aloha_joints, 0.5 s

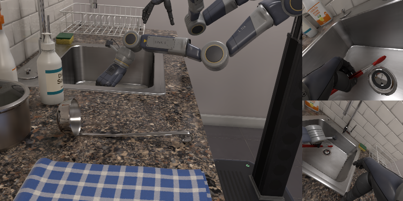R joints 10 55 -40 106 18 -116 40, 499 -76 1049, 0 0 -100, 100 0 0, 96, tips 15 -12 123, 21 106 124, 4 106 125, -13 107 122, -28 104 102. L joints 5 51 -34 42 -3 -70 76, 685 190 799, 5 -14 -99, -64 -76 8, 5, tips 16 -39 123, 21 -59 124, 3 -59 124, -12 -59 121, -27 -58 109. Torso joints 584. Camera 528 1230 1284, -1 -91 -42, -100 -1 7
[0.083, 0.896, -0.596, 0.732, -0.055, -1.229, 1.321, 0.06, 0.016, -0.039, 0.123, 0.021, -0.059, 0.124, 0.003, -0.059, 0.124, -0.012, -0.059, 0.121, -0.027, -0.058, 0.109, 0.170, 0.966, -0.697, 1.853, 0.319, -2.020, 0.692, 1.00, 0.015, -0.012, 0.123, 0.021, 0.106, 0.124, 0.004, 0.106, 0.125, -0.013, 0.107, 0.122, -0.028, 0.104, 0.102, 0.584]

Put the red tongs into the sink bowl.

[0.057, 0.897, -0.607, 0.614, -0.063, -1.122, 1.366, 0.02, 0.016, -0.038, 0.123, 0.021, -0.061, 0.124, 0.003, -0.060, 0.124, -0.012, -0.060, 0.121, -0.027, -0.059, 0.109, 0.170, 0.968, -0.696, 1.853, 0.320, -2.022, 0.692, 1.00, 0.015, -0.012, 0.123, 0.021, 0.106, 0.124, 0.004, 0.106, 0.125, -0.013, 0.107, 0.122, -0.028, 0.104, 0.102, 0.583]
